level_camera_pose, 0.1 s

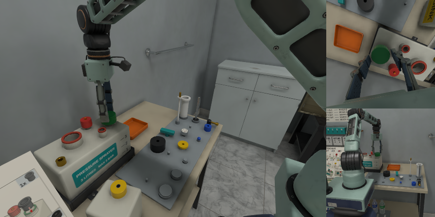R -188 278 484, -1 100 -1, 8 -1 -100, 64. Base. Camera 1232, 2 47 88, 100 -3 0
R453569371499600499508499400064 B500500500

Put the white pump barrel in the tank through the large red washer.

R456563374499600499514499401064
